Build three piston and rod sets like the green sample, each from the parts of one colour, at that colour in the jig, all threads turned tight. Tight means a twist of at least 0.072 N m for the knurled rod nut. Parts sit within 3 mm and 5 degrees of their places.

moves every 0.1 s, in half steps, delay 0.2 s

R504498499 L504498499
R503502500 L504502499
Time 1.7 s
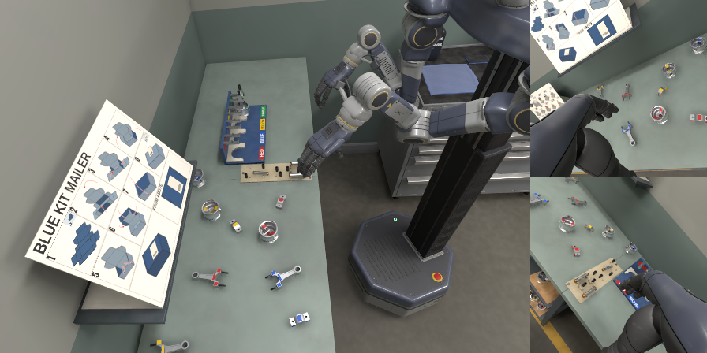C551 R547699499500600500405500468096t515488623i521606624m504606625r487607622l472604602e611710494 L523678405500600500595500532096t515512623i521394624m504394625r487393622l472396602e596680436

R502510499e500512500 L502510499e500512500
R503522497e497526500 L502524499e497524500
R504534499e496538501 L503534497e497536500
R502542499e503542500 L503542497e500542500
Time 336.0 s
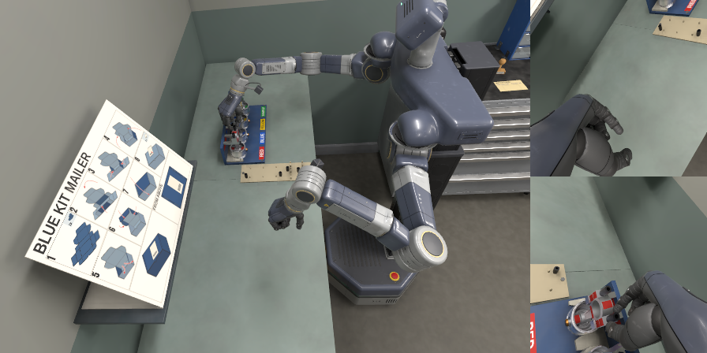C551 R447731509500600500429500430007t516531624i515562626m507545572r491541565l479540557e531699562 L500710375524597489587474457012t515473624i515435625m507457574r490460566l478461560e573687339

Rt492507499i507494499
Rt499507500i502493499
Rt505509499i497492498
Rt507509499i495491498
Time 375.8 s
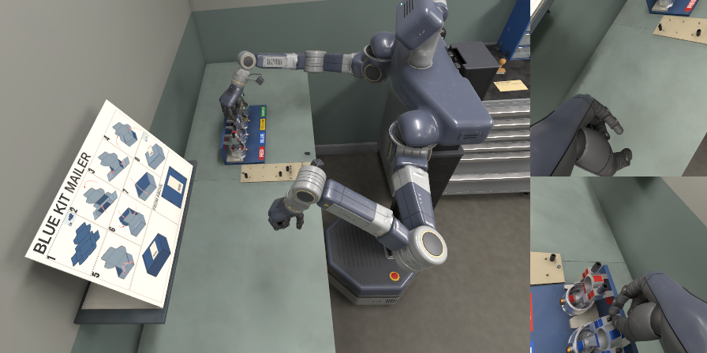C551 R448731522498600496429496429000t511544623i522552623m506544574r490541565l479540559e536701567 L500710375524597489587474457012t515473624i515435625m507457574r490460566l478461560e573687339

Rt504500499i496501500
Rt504500500i496500500
Rt505501500
hold
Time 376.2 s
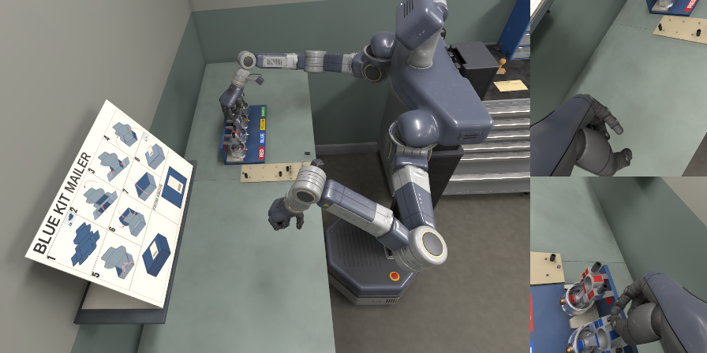C551 R448731522498600496429496429000t514542622i518554624m506544574r490541565l479540559e536701567 L500710375524597489587474457012t515473624i515435625m507457574r490460566l478461560e573687339

Rt502493501i499507501
Rt501490501i499510501
Rt498491501
Rt494495500i504505500
Rt490501500i509499500
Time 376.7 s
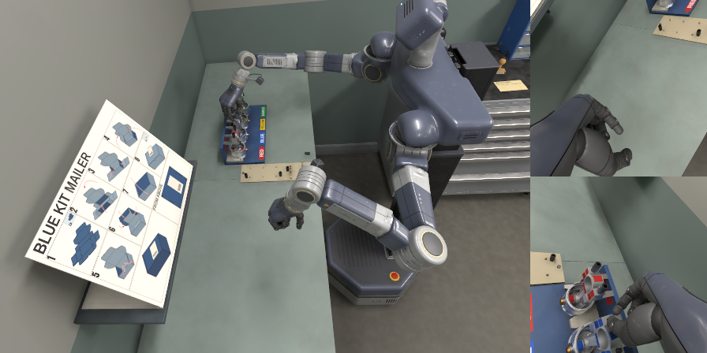C551 R448731522498600496429496429000t518539623i516557624m506544574r490541565l479540559e536701567 L500710375524597489587474457012t515473624i515435625m507457574r490460566l478461560e573687339

Rt488504500i511496500
Rt492506500i508494500
Rt498507500i502494500
Rt504508499i497493499
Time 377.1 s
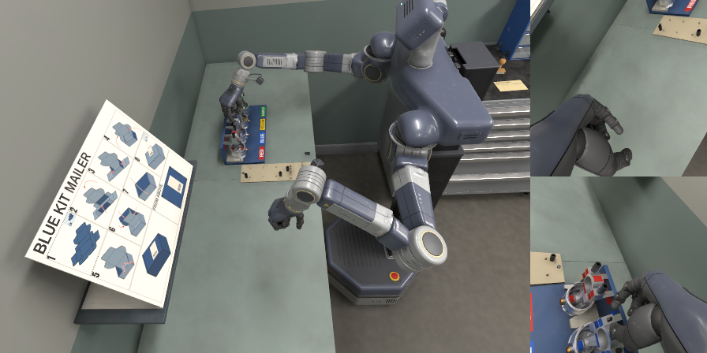C551 R448731522498600496429496429006t510533624i522563625m506544574r490541565l479540559e536701567 L500710375524597489587474457012t515473624i515435625m507457574r490460566l478461560e573687339

Rt506508499i495492498
Rt506504500i496495499
Rt504501500
Rt503499500i499501500
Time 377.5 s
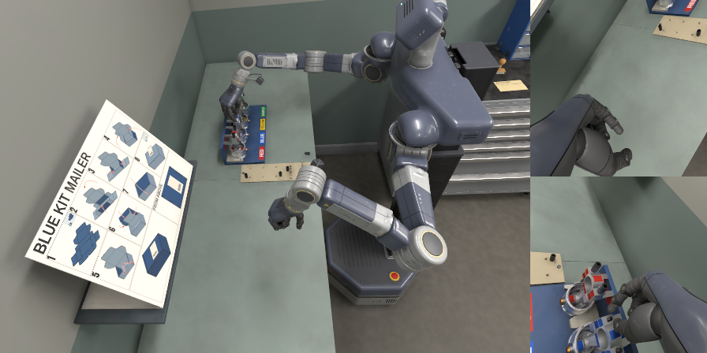C551 R448731522498600496429496429000t508543623i524554624m506544574r490541565l479540559e536701567 L500710375524597489587474457012t515473624i515435625m507457574r490460566l478461560e573687339

Rt503499499i498501499
Rt503499499i497501499
Rt504500499i496501500
Rt505500499
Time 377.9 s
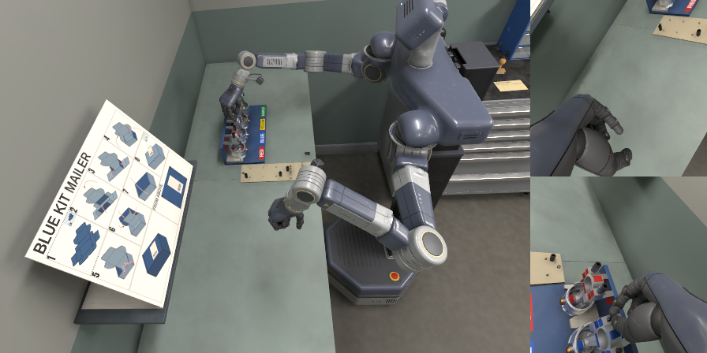C551 R448731522498600496429496429000t512544623i522553623m506544574r490541565l479540559e536701567 L500710375524597489587474457012t515473624i515435625m507457574r490460566l478461560e573687339

Ri497500500
Rt504501500
Rt501494502i498506502
Rt501491502i498509502
Rt501491501i499509501
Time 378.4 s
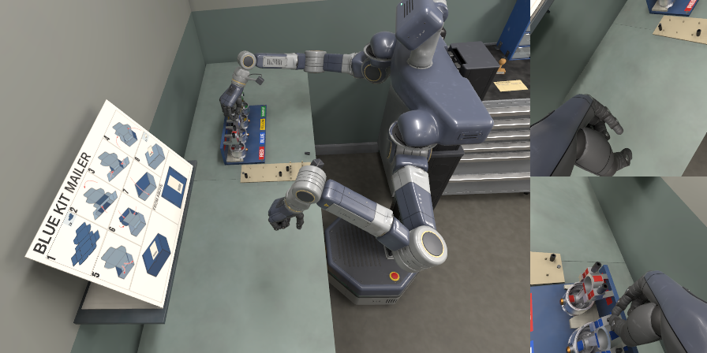C551 R448731522498600496429496429000t516542622i517554623m506544574r490541565l479540559e536701567 L500710375524597489587474457012t515473624i515435625m507457574r490460566l478461560e573687339

Rt497494500i502506500
Rt491499500i507501500
Rt488503500i511497500
Rt489505500i510495500
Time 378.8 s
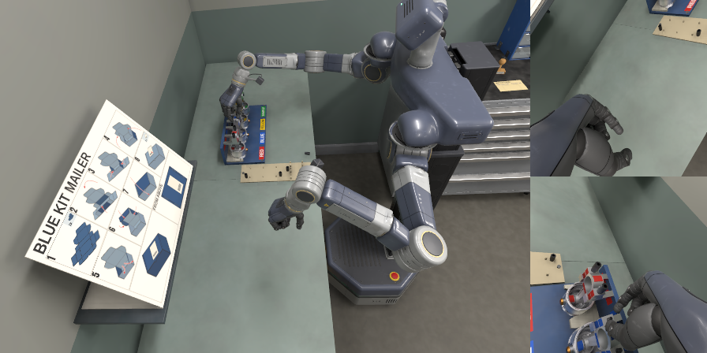C551 R448731522498600496429496429006t517533624i516563625m507544574r490541565l479540559e536701567 L500710375524597489587474457012t515473624i515435625m507457574r490460566l478461560e573687339

Rt496507499i505494499
Rt502508499i499493499
Rt506508499i495492498
Rt507505500
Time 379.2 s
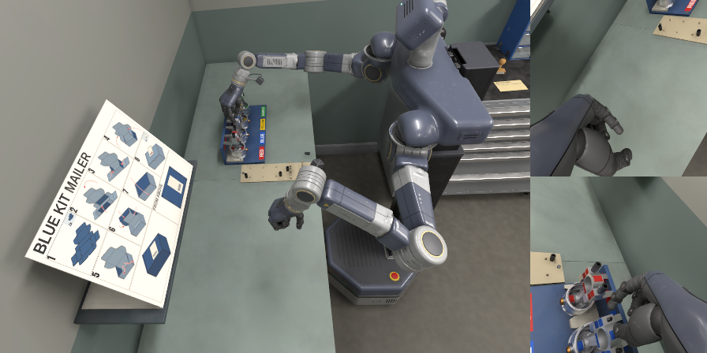C551 R448731522498600496429496429000t504537624i528559625m506544574r490541565l479540559e536701567 L500710375524597489587474457012t515473624i515435625m507457574r490460566l478461560e573687339

hold
Ri498500500
Rt502500499
Rt503500499i497501500
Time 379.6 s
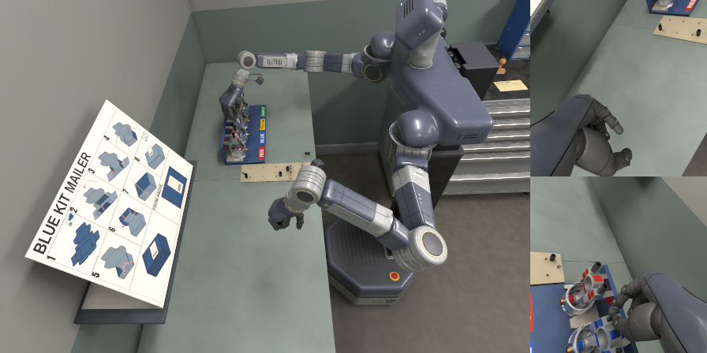C551 R448731522498600496429496429000t510544623i523552623m506544574r490541565l479540559e536701567 L500710375524597489587474457012t515473624i515435625m507457574r490460566l478461560e573687339

Rt504499499i497501500
Rt505500499i497501500
Rt505500499i497500500
Rt505501499
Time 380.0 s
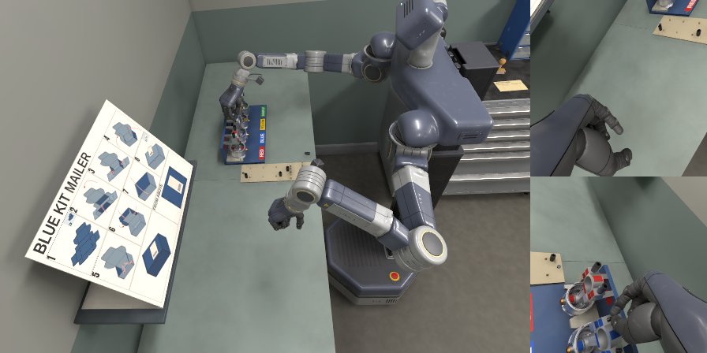C551 R448731522498600496429496429000t513543623i519553623m506544574r490541565l479540559e536701567 L500710375524597489587474457012t515473624i515435625m507457574r490460566l478461560e573687339

Rt502494501i498506501
Rt501492501i498508501
Rt500491501i498510501
Rt498494501i500506501
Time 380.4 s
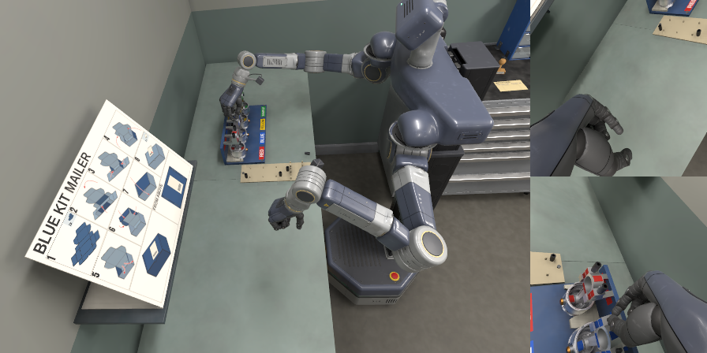C551 R448731522498600496429496429000t517539623i516557624m506544574r490541565l479540559e536701567 L500710375524597489587474457012t515473624i515435625m507457574r490460566l478461560e573687339

Rt494497500i505502500
Rt489502500i510498500
Rt488505500i511495500
Rt493506500i507495500
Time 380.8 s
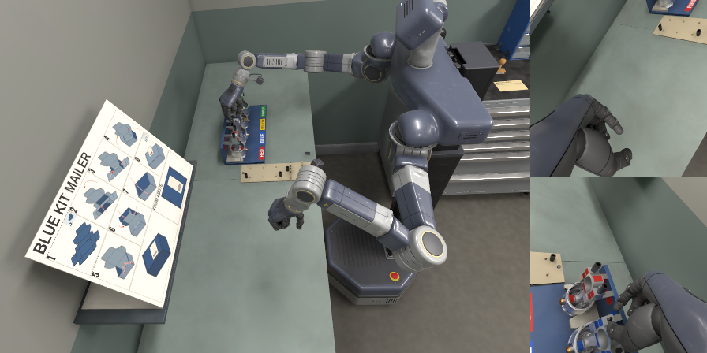C551 R448731522498600496429496429007t513532623i518564625m507544574r490541565l479540559e536701567 L500710375524597489587474457012t515473624i515435625m507457574r490460566l478461560e573687339

Rt500507500i501494499
Rt505508499i497492498
Rt506508499i495492498
Rt506504500i497496499
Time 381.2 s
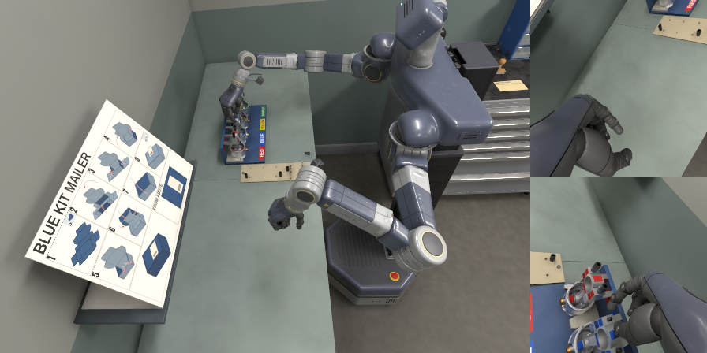C551 R448731522498600496429496429000t505539624i527557624m506544574r490541565l479540559e536701567 L500710375524597489587474457012t515473624i515435625m507457574r490460566l478461560e573687339

Rt504501500i498499500
Rt503499500i498501500
Rt503499499
Rt504499499i497501500
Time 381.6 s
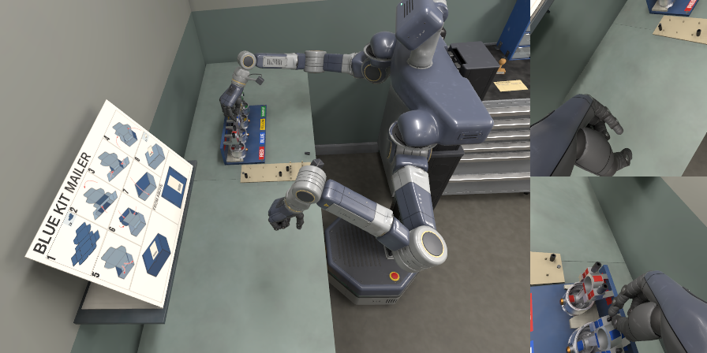C551 R448731522498600496429496429000t511544623i522552623m506544574r490541565l479540559e536701567 L500710375524597489587474457012t515473624i515435625m507457574r490460566l478461560e573687339

Rt505500499i497501500
Ri496501500
Rt504501500i497500500
Rt504501500
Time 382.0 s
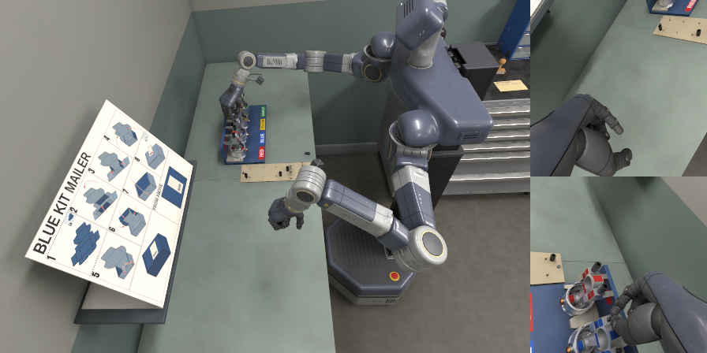C551 R448731522498600496429496429000t514542622i519554623m506544574r490541565l479540559e536701567 L500710375524597489587474457012t515473624i515435625m507457574r490460566l478461560e573687339

Rt502493501i499507501
Rt501490501i498510501
Ri499509501
Rt496495501i503505501
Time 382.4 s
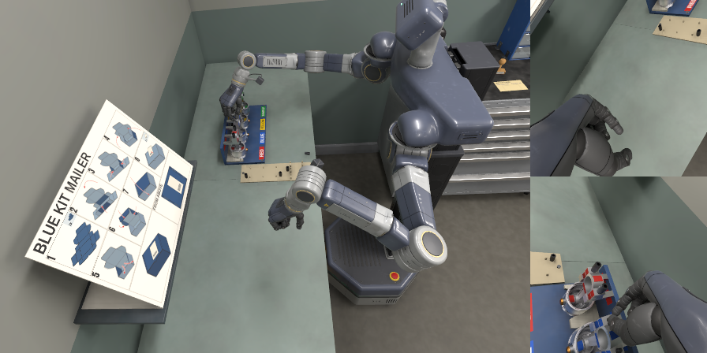C551 R448731522498600496429496429000t517539623i516558624m506544574r490541565l479540559e536701567 L500710375524597489587474457012t515473624i515435625m507457574r490460566l478461560e573687339

Rt490500500i508500500
Rt488504500i511496500
Rt490506500i508494500
Rt497506500i503494500
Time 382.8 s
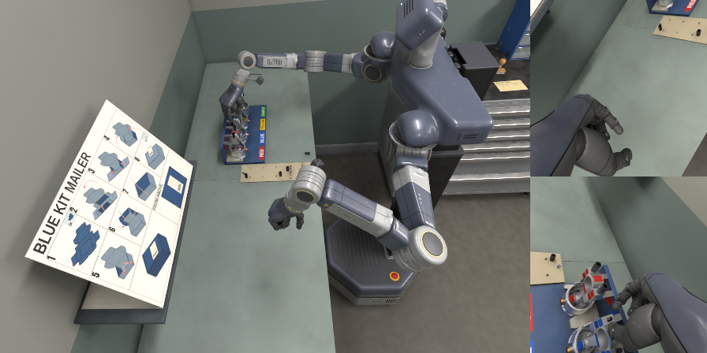C551 R448731522498600496429496429006t511533624i521564625m506544574r490541565l479540559e536701567 L500710375524597489587474457012t515473624i515435625m507457574r490460566l478461560e573687339

Rt503507500i498493499
Rt506508499i496492498
Rt507505500i497495499
Rt505502499i498498499
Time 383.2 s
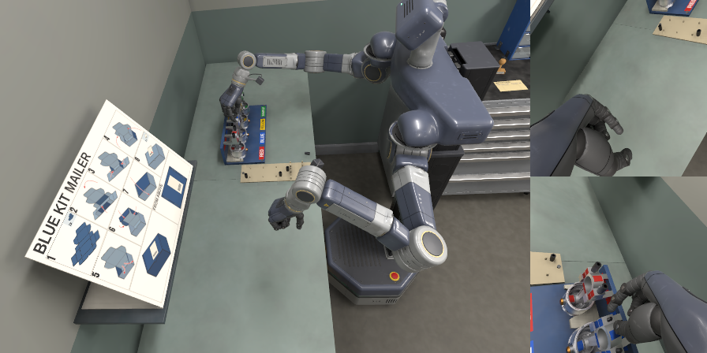C551 R448731522498600496429496429000t506540624i525556625m506544574r490541565l479540559e536701567 L500710375524597489587474457012t515473624i515435625m507457574r490460566l478461560e573687339

Ri498500500
Rt503499499i498501500
Ri497501500
Rt504500499i497501499
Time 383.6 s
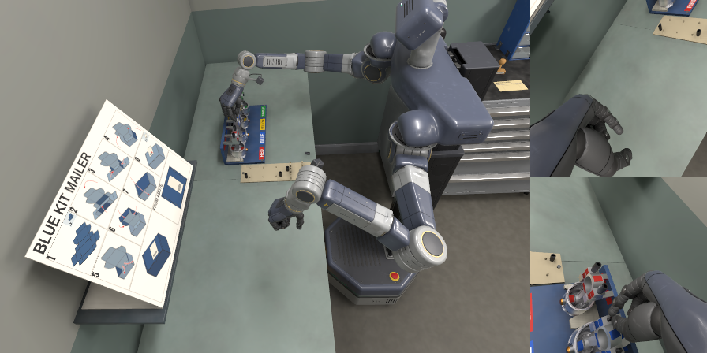C551 R448731522498600496429496429000t512544623i522552624m506544574r490541565l479540559e536701567 L500710375524597489587474457012t515473624i515435625m507457574r490460566l478461560e573687339

Rt504500499i496500499
Rt505501499i497500500
hold
Rt502494502i498506502
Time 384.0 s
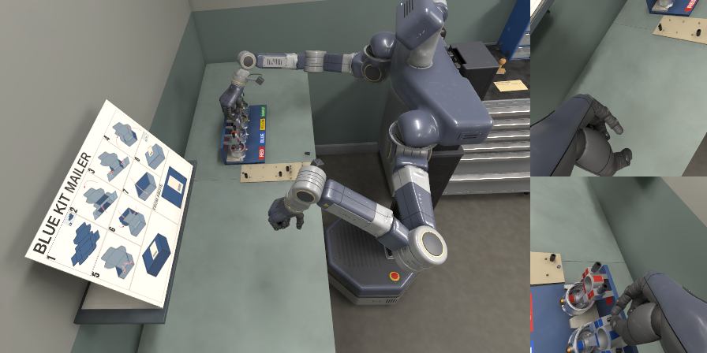C551 R448731522498600496429496429000t514542622i518554623m506544574r490541565l479540559e536701567 L500710375524597489587474457012t515473624i515435625m507457574r490460566l478461560e573687339

Rt501491501i499509501
R503500500t501490501i499509501
Rt497494500i501506500
Rt492498500i506502500
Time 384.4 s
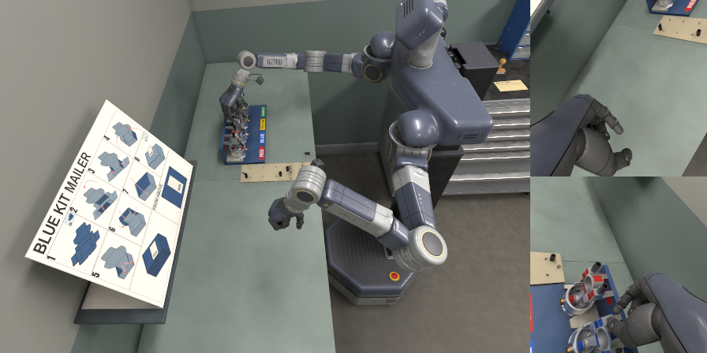C551 R448731522498600496429496429000t517538623i516559625m506544574r490541565l479540559e536701567 L500710375524597489587474457012t515473624i515435625m507457574r490460566l478461560e573687339

Rt488503500i510498500
Rt489505500i511495500
Rt494507500i505494500
Rt501507500i500493499
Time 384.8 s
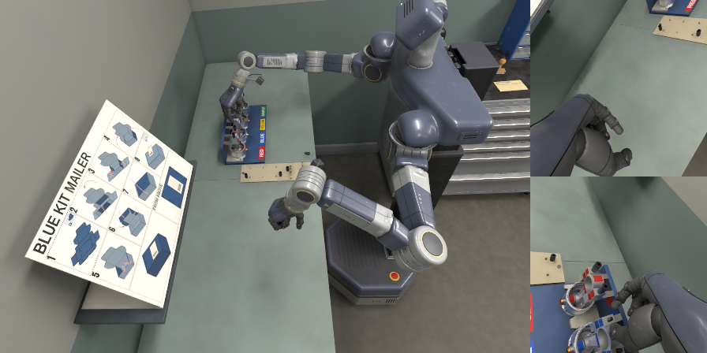C551 R448731522498600496429496429005t508533624i524563625m506544574r490541565l479540559e536701567 L500710375524597489587474457012t515473624i515435625m507457574r490460566l478461560e573687339

Rt506508499i496492498
Rt507507499i496492498
Rt505503500i497496500
Rt503501500i498500500
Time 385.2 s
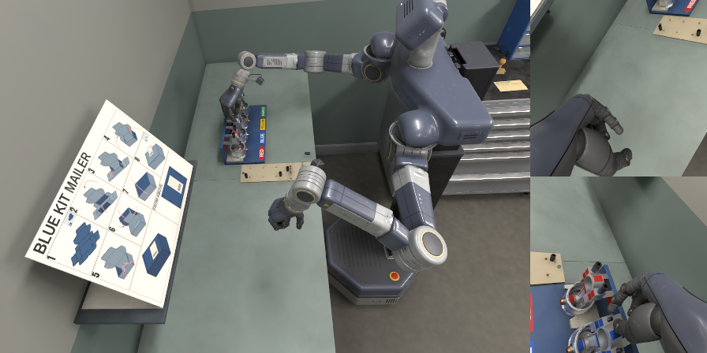C551 R448731522498600496429496429000t508542623i525554624m506544574r490541565l479540559e536701567 L500710375524597489587474457012t515473624i515435625m507457574r490460566l478461560e573687339

Rt503499500i498501500
Rt503499499i497501499
Rt504499499i497501500
Rt505500499i497501500
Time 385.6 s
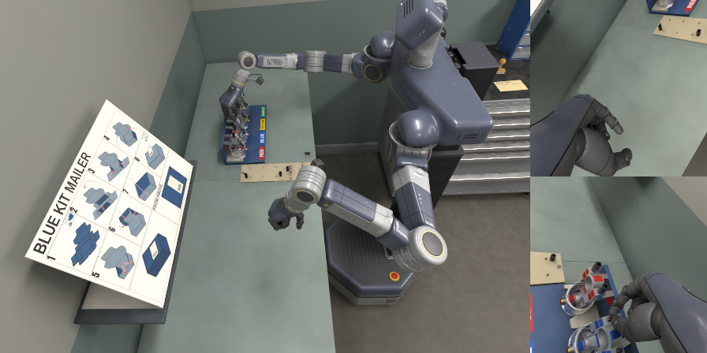C551 R448731522498600496429496429000t512544623i521553623m506544574r490541565l479540559e536701567 L500710375524597489587474457012t515473624i515435625m507457574r490460566l478461560e573687339

Ri497500500
Rt505501500
hold
Rt502493501i499508501
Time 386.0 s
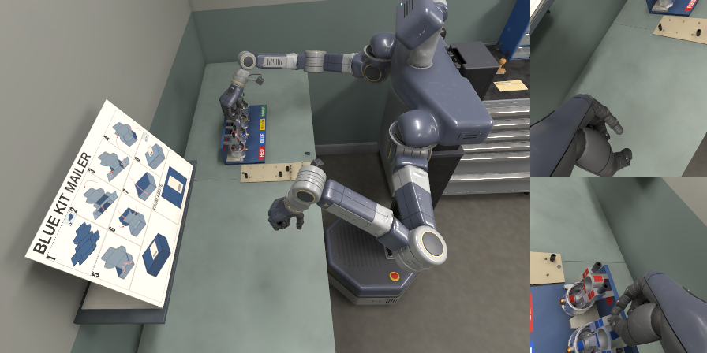C551 R448731522498600496429496429000t515542622i517554623m506544574r490541565l479540559e536701567 L500710375524597489587474457012t515473624i515435625m507457574r490460566l478461560e573687339

Rt501490501i498510501
Rt499491501i499509501
Rt494495501i503504501
Rt490501500i509499500
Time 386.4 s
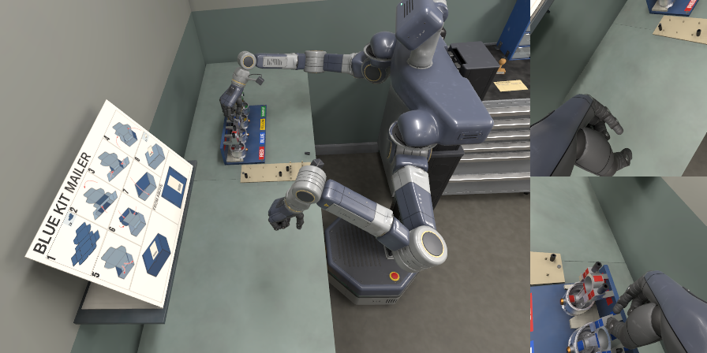C551 R448731522498600496429496429003t517535623i516562624m507544574r490541565l479540559e536701567 L500710375524597489587474457012t515473624i515435625m507457574r490460566l478461560e573687339

Rt488505500i511496500
Rt492506500i508495500
Rt498507500i502494500
Rt503508499i497493499
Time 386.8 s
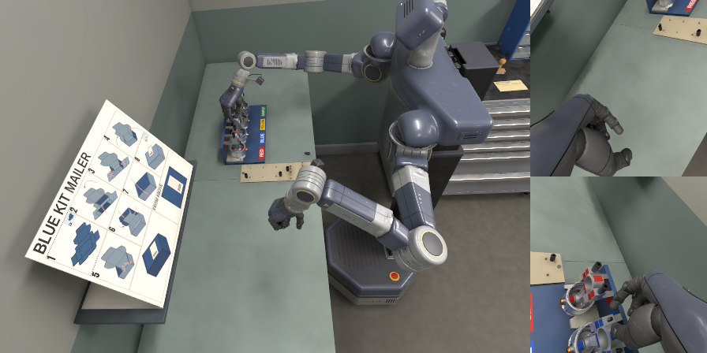C551 R448731522498600496429496429004t508534624i524562625m506544574r490541565l479540559e536701567 L500710375524597489587474457012t515473624i515435625m507457574r490460566l478461560e573687339

Rt506508499i496492498
Rt506504500i497495499
Rt505501500
Ri498501500
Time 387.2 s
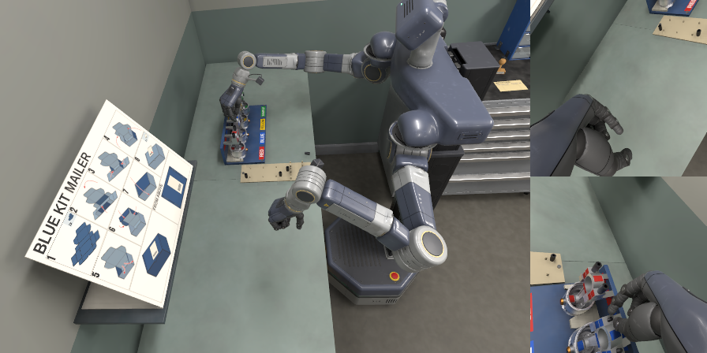C551 R448731522498600496429496429000t509544623i524553624m506544574r490541565l479540559e536701567 L500710375524597489587474457012t515473624i515435625m507457574r490460566l478461560e573687339

Rt503499499i498501499
Rt504499499i497501500
Ri496501500
Rt504500499i496500500
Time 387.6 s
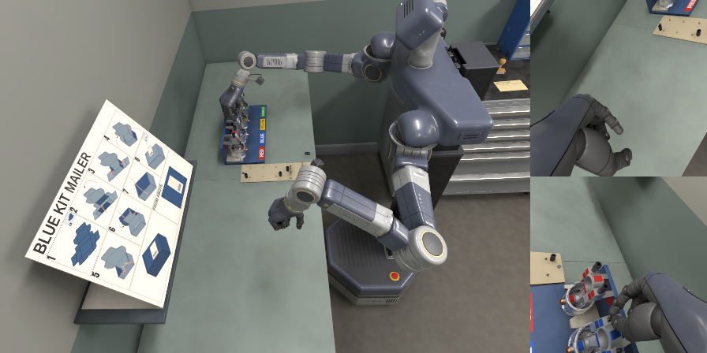C551 R448731522498600496429496429000t512544623i521553623m506544574r490541565l479540559e536701567 L500710375524597489587474457012t515473624i515435625m507457574r490460566l478461560e573687339

Rt504501499
Rt504501499
Rt502494501i498507501
Rt502491501i498510501
Rt500491501i498510501
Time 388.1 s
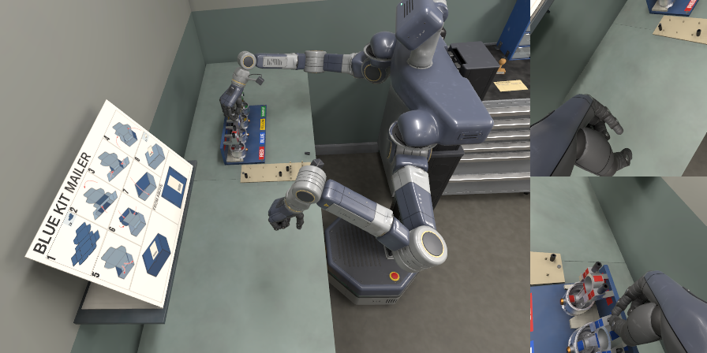C551 R448731522498600496429496429000t515542622i517554624m506544574r490541565l479540559e536701567 L500710375524597489587474457012t515473624i515435625m507457574r490460566l478461560e573687339

Rt497494501i502505501
Rt491499500i507501500
Rt488503500i511497500
Rt489506500i510495500
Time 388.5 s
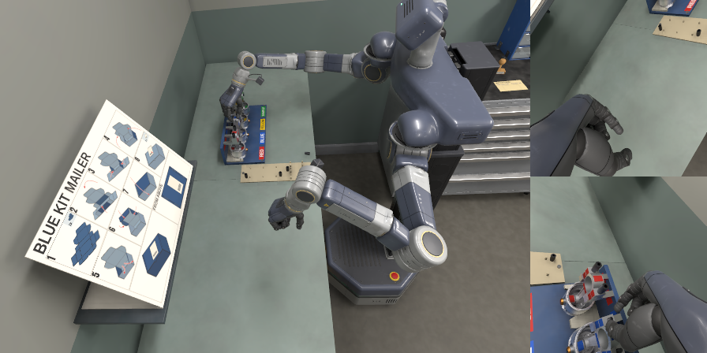C551 R448731522498600496429496429005t517533623i515563625m507544574r490541565l479540559e536701567 L500710375524597489587474457012t515473624i515435625m507457574r490460566l478461560e573687339

Rt496507500i505494500
Rt502508500i499493499
Rt506508499i495492498
Rt507505500
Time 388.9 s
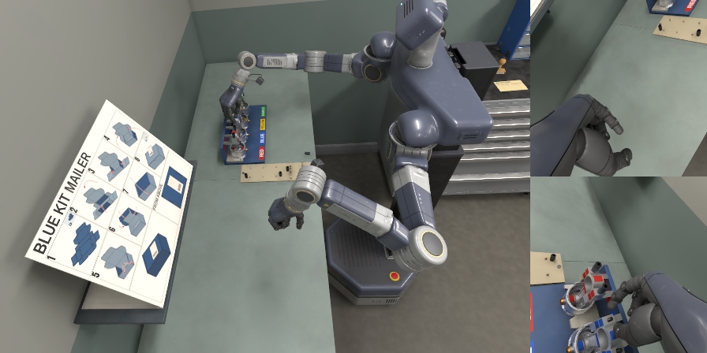C551 R448731522498600496429496429000t504537624i527560625m506544574r490541565l479540559e536701567 L500710375524597489587474457012t515473624i515435625m507457574r490460566l478461560e573687339

hold
Rt503500500i498500500
Rt503500499
Rt503499499i497501500
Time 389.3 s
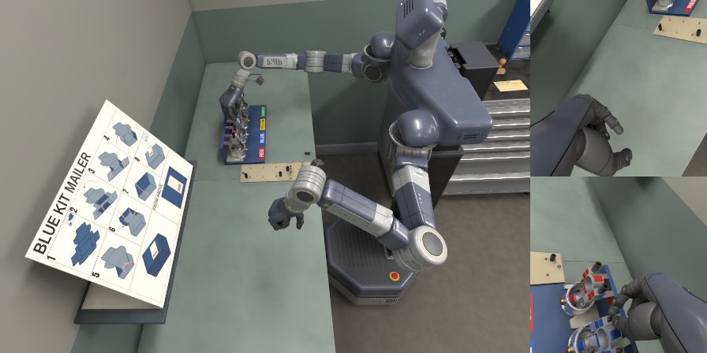C551 R448731522498600496429496429000t511544624i523552623m506544574r490541565l479540559e536701567 L500710375524597489587474457012t515473624i515435625m507457574r490460566l478461560e573687339

Rt504500499i497501500
Rt505500499i497500500
Ri497500500
Rt505501499
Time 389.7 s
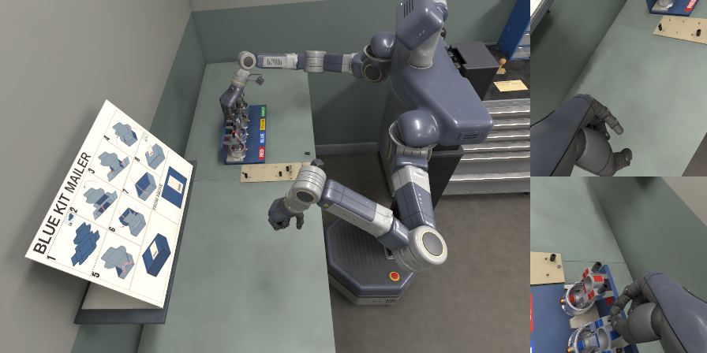C551 R448731522498600496429496429000t513543623i519554623m506544574r490541565l479540559e536701567 L500710375524597489587474457012t515473624i515435625m507457574r490460566l478461560e573687339

Rt502494501i498506501
Rt501492501i498508501
Rt500491501i498509501
Rt498494500i500506500
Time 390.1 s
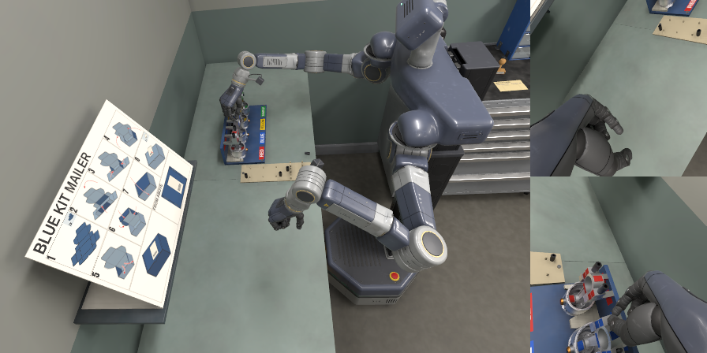C551 R448731522498600496429496429000t517540623i516557624m506544574r490541565l479540559e536701567 L500710375524597489587474457012t515473624i515435625m507457574r490460566l478461560e573687339

Rt494497500i505503500
Rt489502500i510499500
Rt488505500i511496500
Rt493506500i507494500
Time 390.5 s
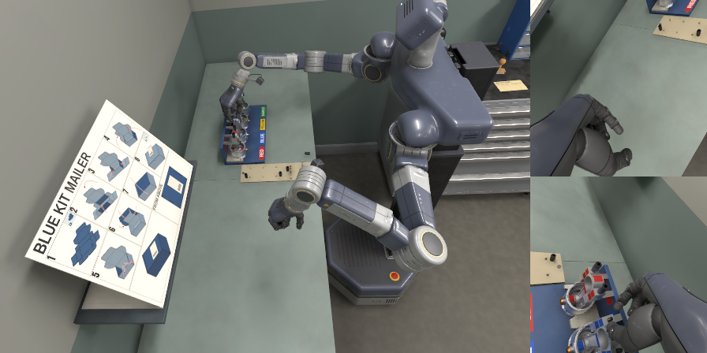C551 R448731522498600496429496429007t513532623i518564625m507544574r490541565l479540559e536701567 L500710375524597489587474457012t515473624i515435625m507457574r490460566l478461560e573687339

Rt500507500i501493500
Rt505508500i497492499
Rt506508499i495492498
Rt506504500i497496499
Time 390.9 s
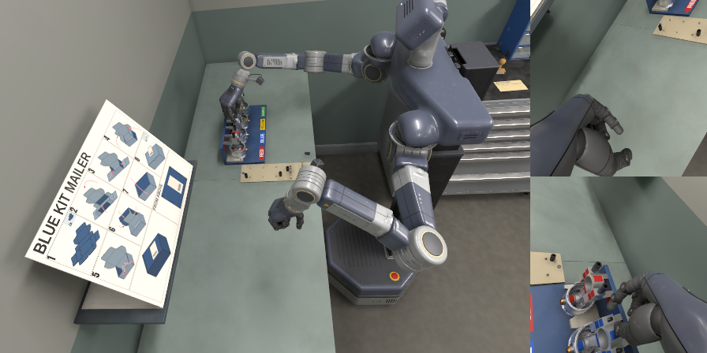C551 R448731522498600496429496429000t505539624i527557625m506544574r490541565l479540559e536701567 L500710375524597489587474457012t515473624i515435625m507457574r490460566l478461560e573687339

Ri498499500
Rt503499500i498501500
Rt503499499
Rt504499499i497501499
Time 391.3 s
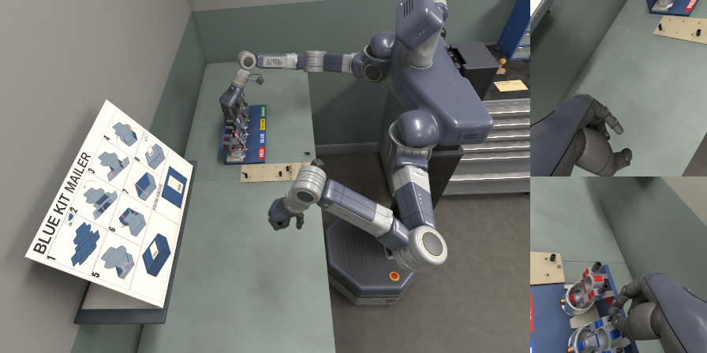C551 R448731522498600496429496429000t511544624i522552624m506544574r490541565l479540559e536701567 L500710375524597489587474457012t515473624i515435625m507457574r490460566l478461560e573687339

Rt505499499i497501500
Rt505500499i496500500
hold
Rt503502499
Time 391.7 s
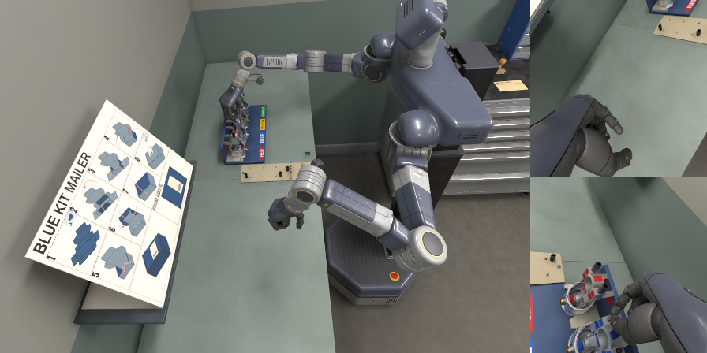C551 R448731522498600496429496429000t514542623i519554624m506544574r490541565l479540559e536701567 L500710375524597489587474457012t515473624i515435625m507457574r490460566l478461560e573687339

Rt501493501i498507501
Rt501490501i498510501
hold
Rt496495501i503505501
Rt491500500i508500500
